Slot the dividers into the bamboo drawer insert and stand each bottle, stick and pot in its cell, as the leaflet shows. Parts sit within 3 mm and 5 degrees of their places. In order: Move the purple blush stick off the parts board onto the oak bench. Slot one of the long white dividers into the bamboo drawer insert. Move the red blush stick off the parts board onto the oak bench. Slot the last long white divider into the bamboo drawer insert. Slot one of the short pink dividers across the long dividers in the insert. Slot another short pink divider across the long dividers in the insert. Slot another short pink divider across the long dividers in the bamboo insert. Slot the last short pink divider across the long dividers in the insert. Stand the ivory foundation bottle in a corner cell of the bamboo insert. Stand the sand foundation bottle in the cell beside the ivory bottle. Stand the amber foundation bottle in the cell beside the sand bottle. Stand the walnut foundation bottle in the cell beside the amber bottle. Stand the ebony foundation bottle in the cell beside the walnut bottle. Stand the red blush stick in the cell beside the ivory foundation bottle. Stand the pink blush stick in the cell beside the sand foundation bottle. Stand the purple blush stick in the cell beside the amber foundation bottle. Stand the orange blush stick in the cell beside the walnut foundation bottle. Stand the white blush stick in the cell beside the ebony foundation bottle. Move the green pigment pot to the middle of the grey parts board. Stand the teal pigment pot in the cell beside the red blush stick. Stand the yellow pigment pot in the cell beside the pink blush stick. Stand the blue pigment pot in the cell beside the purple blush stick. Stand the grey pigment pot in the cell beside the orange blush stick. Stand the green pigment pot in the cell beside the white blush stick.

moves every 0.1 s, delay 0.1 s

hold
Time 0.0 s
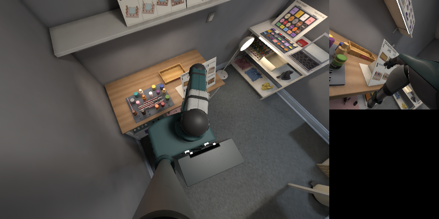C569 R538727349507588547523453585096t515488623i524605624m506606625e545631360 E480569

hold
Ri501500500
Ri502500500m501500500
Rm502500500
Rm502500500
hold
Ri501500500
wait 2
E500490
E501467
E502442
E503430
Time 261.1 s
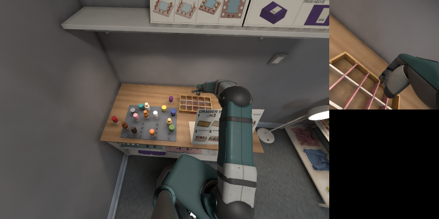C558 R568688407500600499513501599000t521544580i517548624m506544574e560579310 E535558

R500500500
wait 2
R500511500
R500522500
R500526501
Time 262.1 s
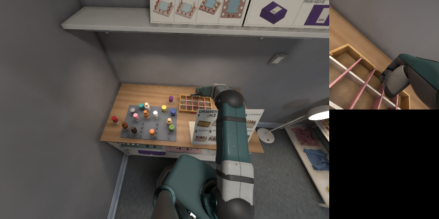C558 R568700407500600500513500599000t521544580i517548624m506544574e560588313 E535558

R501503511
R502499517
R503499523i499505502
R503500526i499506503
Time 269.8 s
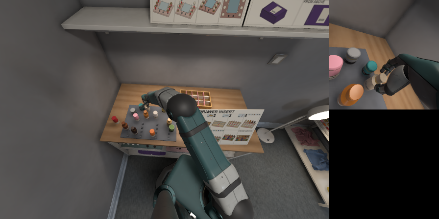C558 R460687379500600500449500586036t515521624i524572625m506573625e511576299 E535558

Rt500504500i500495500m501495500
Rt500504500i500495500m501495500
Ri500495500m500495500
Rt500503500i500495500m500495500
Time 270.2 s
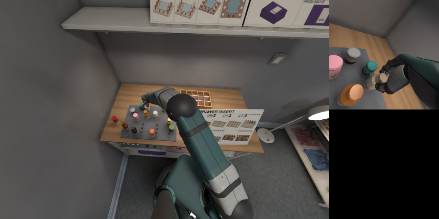C558 R460687379500600500449500586025t516526624i524566626m507567625e511576299 E535558

R500500499t500504500i500494500m500495500
Rt500502499i500498499m500499499
Rt500509498i499496498m500497498
Rt501516495i499494497m499494497
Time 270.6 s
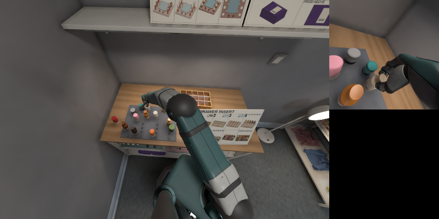C558 R459687379500600500449500586020t515527624i524562626m507563625e511576299 E535558

R500493500t501517495i499493497m499493497
R500481500i499492497m499492497
R503467502m500492497
R508456504500501500500i498491498
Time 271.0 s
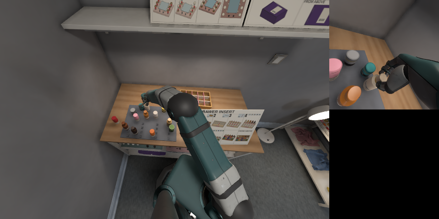C558 R459683379500600500449500586018t515529624i524562625m506563625e512574297 E535558

R518456510500504500500
R532467517500506500500
R542481522500508500500
R547492525500509500500
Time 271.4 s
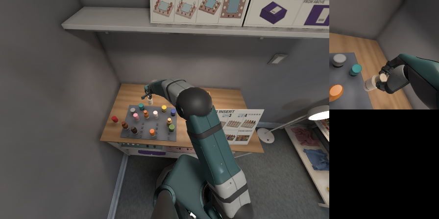C558 R470666385500600500455500589018t515529624i524562625m506563625e518565295 E535558

R549498526500509500500
R550500526500509500500
R550500526500509500500
R549499527500508500500
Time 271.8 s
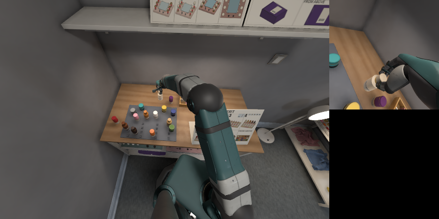C558 R490665396500600500468500595018t515529624i524562625m506563625e526565298 E535558

R550500526500508499500
R550500526500508500500
R550499526500509500500
R550499526500508500500
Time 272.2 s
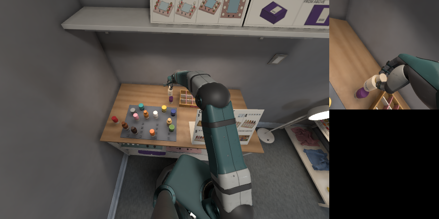C558 R511665407500600499481501598018t515529624i524562625m506563625e535569303 E535558

R550499526501508500500
R550499526501508500500
R547506524500507500500
R540518521500506500500
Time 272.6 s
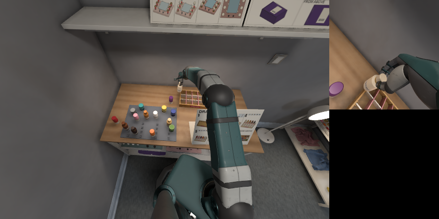C558 R532665419500600500493500600018t515529624i524562625m506563625e543576309 E535558

R528524515501504500500
R514522506
R505516501
R501508500
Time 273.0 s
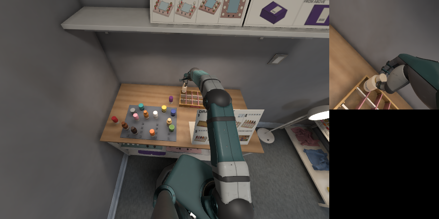C558 R542674424500600500498500600018t515529624i524562625m506563625e548587313 E535558

R500504500
R500500499500500500500
R500499499
hold
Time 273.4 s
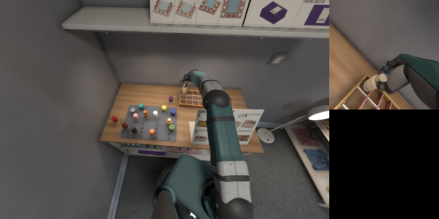C558 R542676424500600500498500600018t515529624i524562625m506563625e548588314 E535558

hold
R500507500501501500500
R500515500502501501500
R500521500
R500522500
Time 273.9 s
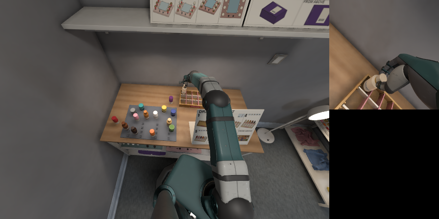C558 R542679424499600501498499600018t515529624i524562625m506563625e548590314 E535558

R500517500
R500511500
hold
R501501499
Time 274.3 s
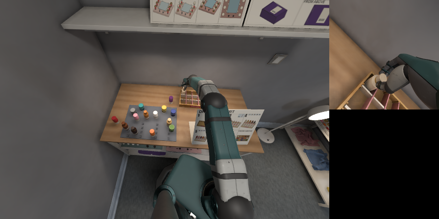C558 R542687424499600502499498600018t515529624i524562625m506563625e548595316 E535558

hold
hold
Rt501512497i499493498m500495498
Rt500504499i500498499m500498499
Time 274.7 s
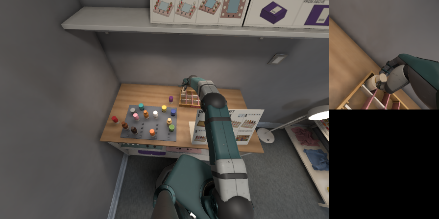C558 R542687424499600502499498600018t515529624i524562625m506563625e548595316 E535558

Rt500499500i500501500m500501500
Rt500497500i500503500m500503500
Rt500495500i500505500m500505500
R500500500t500492500i500511500m500509500
